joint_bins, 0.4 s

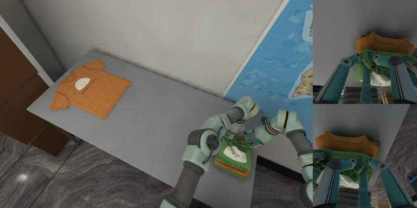R joints 97 -2 -115 28 -92 110 -75, 632 -55 75, -16 8 -98, -40 -92 -1, 7, tips 0 -19 143, 7 -1 147, -7 -3 147. L joints 99 3 -116 40 -89 103 -49, 625 67 75, -13 -7 -99, 66 -75 -4, 6, tips 0 19 143, 8 1 147, -5 3 147. Torso joints 210. Base. Camera 160 296 888, 49 21 -85, 43 -90 3

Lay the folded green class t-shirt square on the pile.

130 134 133 143 127 109 144 44 128 128 128 128 128 128 128 128 128 127 130 131 130 126 115 135 46 128 128 128 128 128 128 128 128 128 128 128 128 128
